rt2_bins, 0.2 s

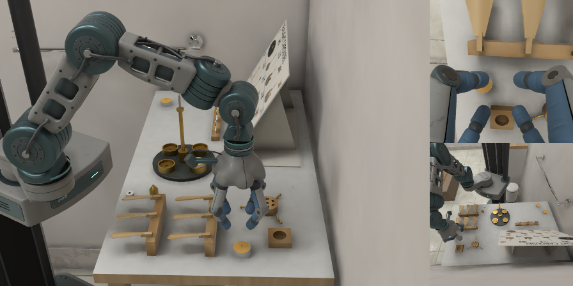R 596 95 74, 1 -4 -100, 24 97 -4, 53, tips 0 -36 158, 36 0 158, 0 36 158, -36 0 157. Base. Camera 1058 -693 803, -47 72 -52, 85 53 -3

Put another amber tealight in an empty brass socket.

0 142 112 123 127 127 115 171 128 128 128 128 128 128 128 128 128 128 128 128 128 128 128
